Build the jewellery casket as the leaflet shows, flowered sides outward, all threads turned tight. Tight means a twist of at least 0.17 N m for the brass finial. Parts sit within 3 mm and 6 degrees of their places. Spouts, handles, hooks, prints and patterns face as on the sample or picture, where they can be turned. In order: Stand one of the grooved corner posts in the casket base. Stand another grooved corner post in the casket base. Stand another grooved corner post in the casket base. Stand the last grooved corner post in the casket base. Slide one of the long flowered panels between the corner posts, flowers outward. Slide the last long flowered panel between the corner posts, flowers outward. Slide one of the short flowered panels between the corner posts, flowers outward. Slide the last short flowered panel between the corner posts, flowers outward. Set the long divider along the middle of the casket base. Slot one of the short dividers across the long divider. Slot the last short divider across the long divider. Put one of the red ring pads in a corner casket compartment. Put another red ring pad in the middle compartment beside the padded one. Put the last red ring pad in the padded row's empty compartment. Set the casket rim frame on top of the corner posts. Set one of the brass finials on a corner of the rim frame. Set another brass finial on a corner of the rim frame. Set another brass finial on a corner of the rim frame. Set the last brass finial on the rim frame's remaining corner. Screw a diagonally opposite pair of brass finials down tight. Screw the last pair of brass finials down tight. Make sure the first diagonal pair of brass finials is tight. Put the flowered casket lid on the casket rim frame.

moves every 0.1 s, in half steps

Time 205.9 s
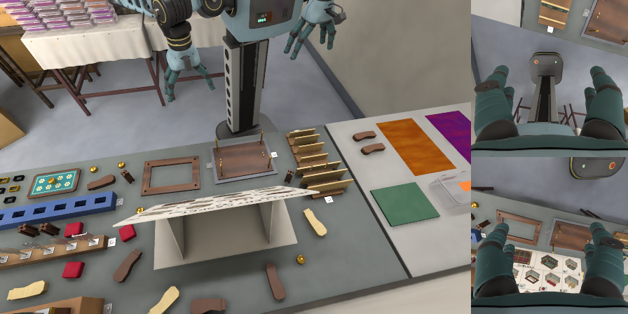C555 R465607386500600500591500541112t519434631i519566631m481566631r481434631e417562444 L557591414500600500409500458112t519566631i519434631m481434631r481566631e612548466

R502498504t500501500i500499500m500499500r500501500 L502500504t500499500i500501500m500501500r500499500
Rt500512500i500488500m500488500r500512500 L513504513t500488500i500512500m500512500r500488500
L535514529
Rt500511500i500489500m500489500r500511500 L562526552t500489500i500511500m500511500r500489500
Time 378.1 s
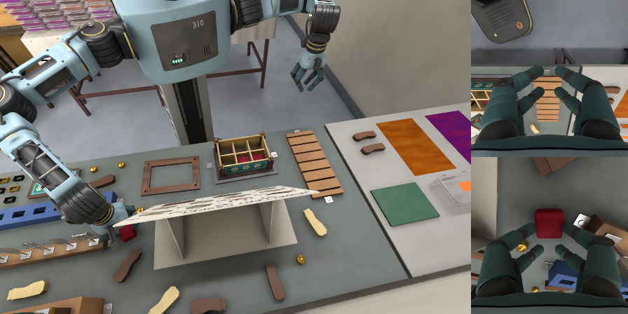C555 R417664299494599509415500447035t519474630i519525631m481515628r481484628e366587344 L562627416499600500598501519015t519516631i519484631m481484631r481516631e570585491

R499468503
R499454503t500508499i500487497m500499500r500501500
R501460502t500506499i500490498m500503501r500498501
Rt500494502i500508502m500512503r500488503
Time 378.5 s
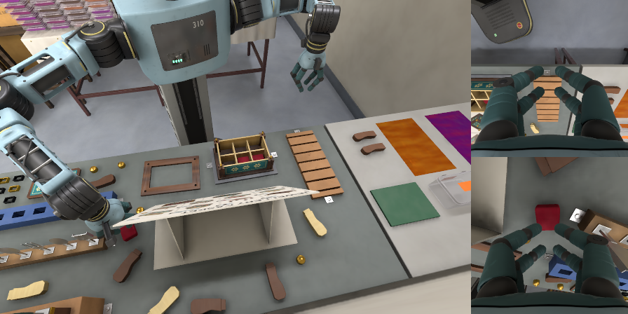C555 R417658299495599509415500447017t519482629i519515629m481514628r481486628e365585345 L562627416499600500598501519015t519516631i519484631m481484631r481516631e570585491

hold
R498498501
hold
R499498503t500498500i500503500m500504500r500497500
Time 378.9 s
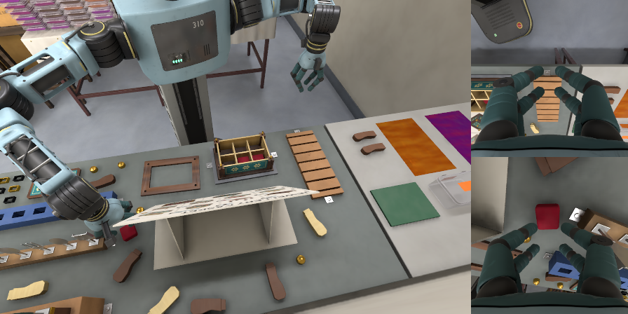C555 R417658299495599509415500447032t519475631i519524631m481524631r481476631e365585345 L562627416499600500598501519015t519516631i519484631m481484631r481516631e570585491

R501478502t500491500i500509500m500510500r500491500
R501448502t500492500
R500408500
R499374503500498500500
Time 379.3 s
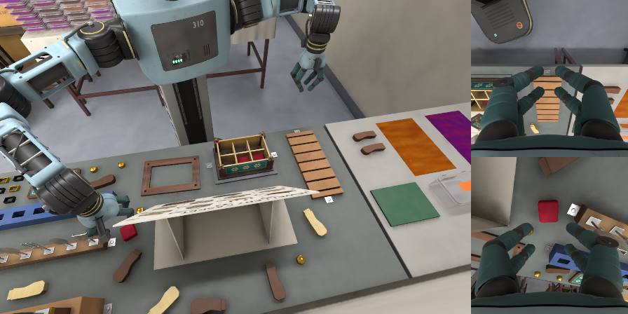C555 R417648299495599509416500446048t519468631i519532631m481532631r481468631e364584346 L562627415499600500598501519015t519516631i519484631m481484631r481516631e570585491

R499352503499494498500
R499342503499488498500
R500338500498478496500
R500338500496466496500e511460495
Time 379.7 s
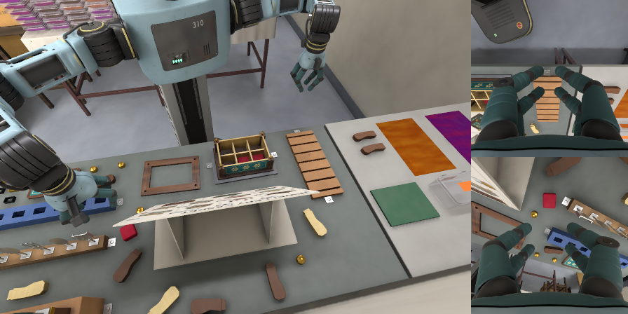C555 R417621299496600507420501439049t519467631i519532631m481533631r481468631e363579346 L562627416499600500598501519015t519516631i519484631m481484631r481516631e570585491

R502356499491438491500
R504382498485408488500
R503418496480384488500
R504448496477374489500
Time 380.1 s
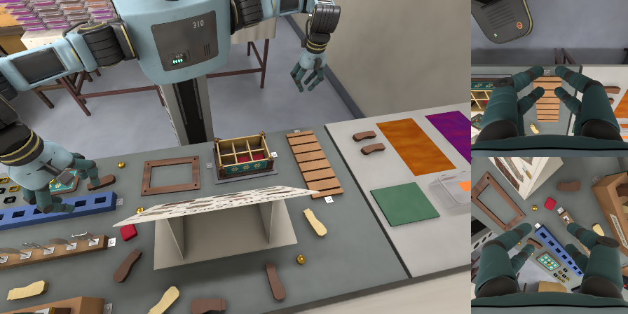C555 R418602298502600497463498407049t519467631i519533631m481533631r481468631e363574347 L562627416499600500598501519015t519516631i519484631m481484631r481516631e570585491

R504468494472370494500
R504480494470370497500
R504488496466370504500
R504496496463370507500
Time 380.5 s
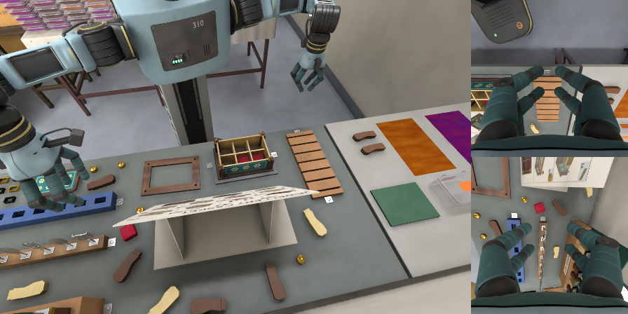C555 R419599296511598484538481409049t519467631i519533631m481533631r481468631e360575350 L562627416499600500598501519015t519516631i519484631m481484631r481516631e570585491

R504504496459372512500
R504512496456374515500
R504522496454376521500
R503532496452376524500
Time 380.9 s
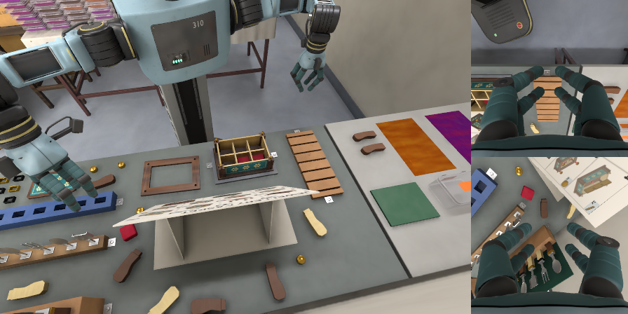C555 R420601295519593470589470466049t519467631i519533631m481533631r481467631e354577355 L562627416499600500598501519015t519516631i519484631m481484631r481516631e570585491

R504548496450378530500
R504568496446382531500
R503598496451398531500
R502628499458420528500
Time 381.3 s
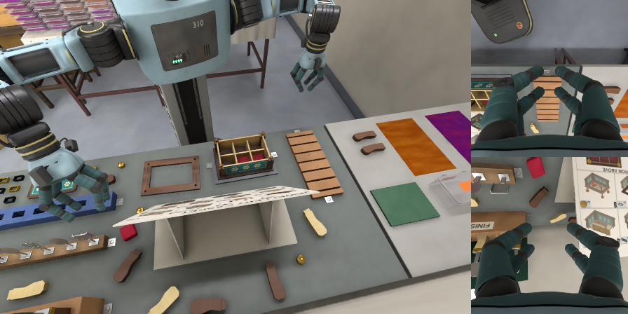C555 R421614293527587458593488536049t519467631i519533631m481533631r481467631e348580363 L562627416499600500598501519015t519516631i519484631m481484631r481516631e570585491

R501648502470446520500
R501658502481466512500
R499656503491482504500
R499650503496492502500
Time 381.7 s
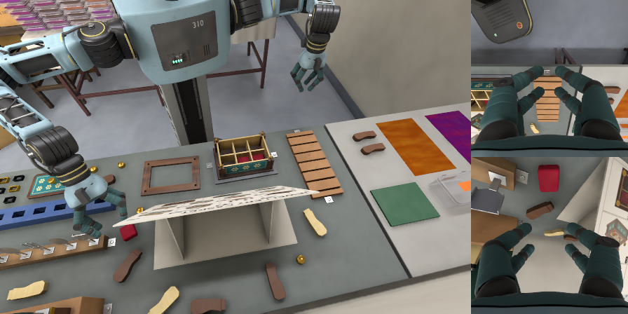C555 R422640293530584454584500555049t519467631i519533631m481533631r481467631e347581366 L562627416499600500598501519015t519516631i519484631m481484631r481516631e570585491

R498626505
R498600505
R498562505
R499532503
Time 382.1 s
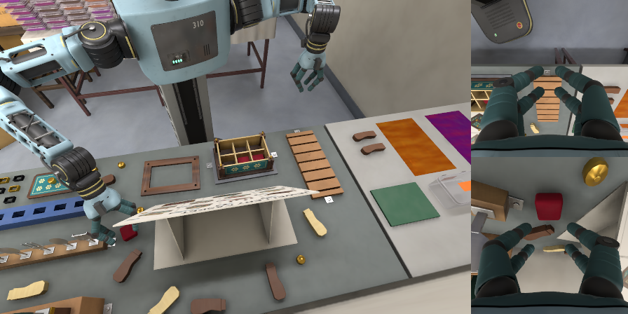C555 R421656293531584454583500556049t519467631i519533631m481533631r481467631e348583363 L562627415499600500598501519015t519516631i519484631m481484631r481516631e570585491

hold
hold
hold
R498510501
R498520501
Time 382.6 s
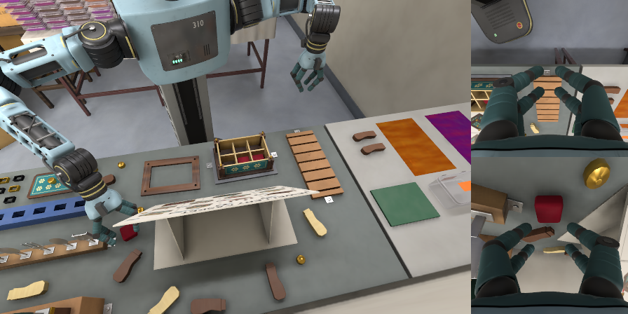C555 R422658293530584454583500555049t519467631i519533631m481533631r481467631e349583362 L562627416499600500598501519015t519516631i519484631m481484631r481516631e570585491

R498528501
R498526501t500505500i500495500m500495500r500505500
R498518501
R500510500t500505500i500495500
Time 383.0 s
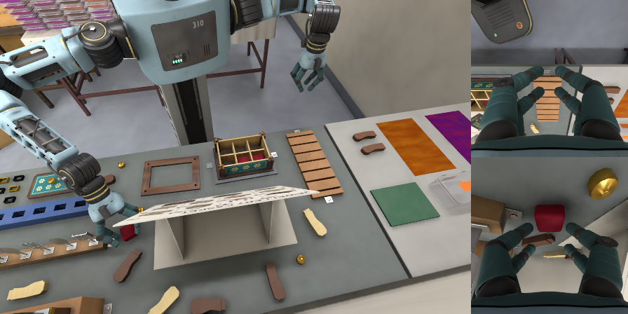C555 R421662293530584454583500555043t519471631i519530631m481530631r481470631e350584361 L562627416499600500598501519015t519516631i519484631m481484631r481516631e570585491

R501504502t500505500i500495500m500496500r500505500
Rm500496500
R499500503
Rt500505498i500492498m500493498r500506498
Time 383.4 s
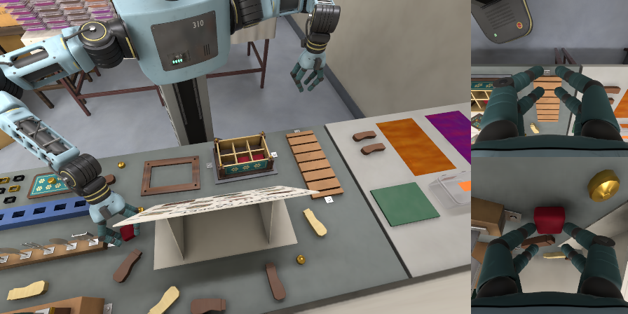C555 R421663293530584454583500555037t519474631i519527631m481526631r481475631e350585361 L562627416499600500598501519015t519516631i519484631m481484631r481516631e570585491

R498496501t500508497i500487496m500489497r500511497
R498488501i500486496
R501468502t500509498i500485496m500492498r500509498
R501452502r500505499
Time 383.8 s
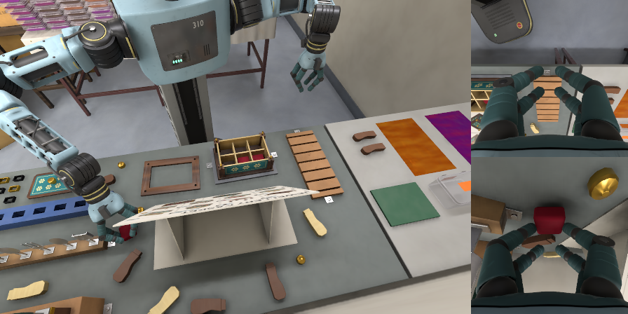C555 R421661293530584454583500555035t519475630i519526631m481516628r481485628e349584362 L562627415499600500598501519015t519516631i519484631m481484631r481516631e570585491

R499458503i500486497r500502500
Rt500508499i500488498m500501501r500499501
Rt500506499i500490498m500504501r500496501
Rt500504500i500492499m500506502r500494502
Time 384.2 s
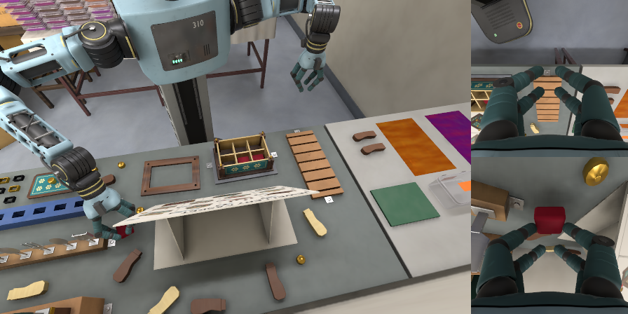C555 R421656293530584454583500555035t519475631i519526631m481515628r481486628e348583363 L562627416499600500598501519015t519516631i519484631m481484631r481516631e570585491

Rt500503500i500494499m500507502r500493502
Ri500495499m500506502r500494502
R501486502t500506499i500491498m500499500r500500499
R501460502t500510497i500486496m500493498r500507498
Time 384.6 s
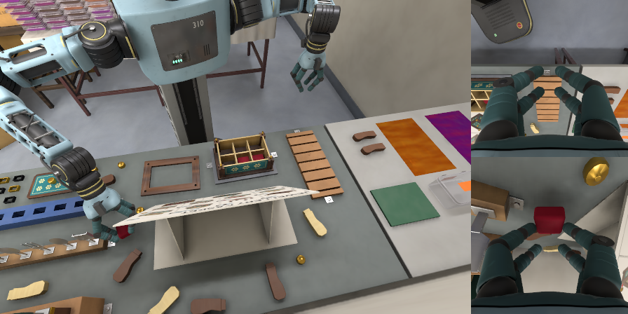C555 R421655293530584454583500555036t519474631i519526631m481521630r481480630e348583363 L562627416499600500598501519015t519516631i519484631m481484631r481516631e570585491

R501426502i500485495m500492497
R499396503t500511497i500483495m500493498r500507498
R498374505501500502500
R497362508502500504500i500484496
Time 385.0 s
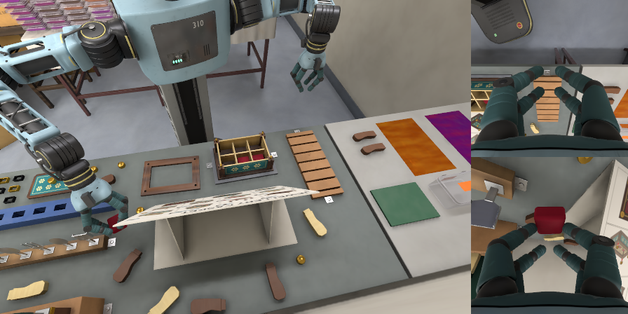C555 R421640293530584454584500555034t519475631i519526631m481513628r481487628e346581366 L562627416499600500598501519015t519516631i519484631m481484631r481516631e570585491

R497358517506500504500
R495358530510500506500
R489376555519500511500
R483408587530500519500
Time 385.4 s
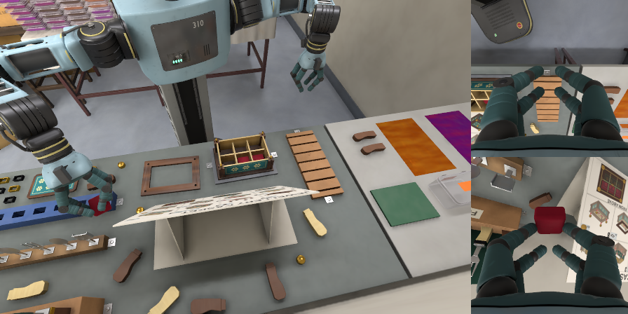C555 R420617298527587459584500555035t519475631i519526631m481512627r481488627e346579367 L562627416499600500598501519015t519516631i519484631m481484631r481516631e570585491

R479442614539500525500
R476470631547500530500
R473490637547498532500
R473504637550498533500
